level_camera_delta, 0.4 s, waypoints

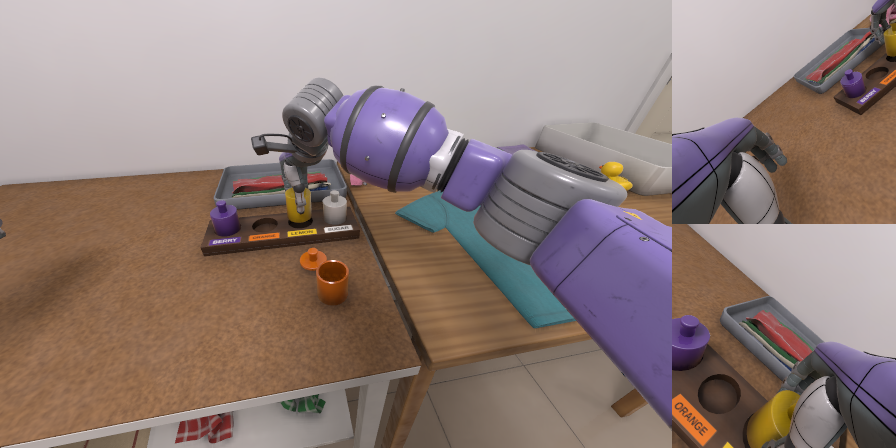R -83 285 491, -1 100 2, -37 -2 93, 45, tips 15 13 124, 21 72 126, 4 74 125, -12 67 121. L -436 206 230, 0 100 3, 6 3 -100, 72, tips 15 -3 124, 21 -90 126, 4 -90 125, -13 -91 121. Base. Head -11 35. Camera 367, 0 58 81, 100 0 0

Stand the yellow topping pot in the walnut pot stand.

R500504503500500500485t501516498i499489498m500494499r500500500 L500500500500500500501t500500500m500500500r500500500 B500500500
